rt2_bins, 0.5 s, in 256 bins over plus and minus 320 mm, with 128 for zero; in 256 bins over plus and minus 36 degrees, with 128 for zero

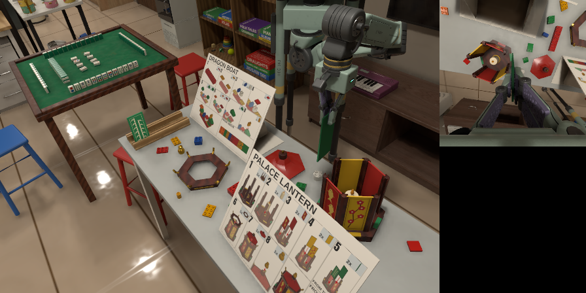R 730 139 347, 4 -2 -100, -40 -92 0, 3. Base. Camera 1478 184 891, -68 -34 -65, -36 93 -11

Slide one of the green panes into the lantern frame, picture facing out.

0 130 137 119 128 136 147 255 128 128 128
